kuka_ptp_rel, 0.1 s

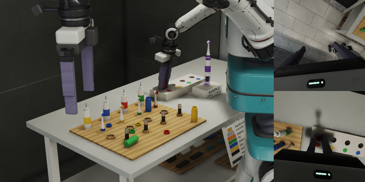R joints 88 81 -123 86 -96 47 -139, 399 -571 53, 15 -9 -98, -52 -85 0, 23. L joints -33 129 32 83 123 -87 13, 471 422 392, 0 0 -100, 0 -100 0, 128. Torso joints 388. Base. Camera 178 1340 769, 16 -92 -36, -99 -17 -2

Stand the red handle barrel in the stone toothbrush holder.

R: GRIP(43.2)
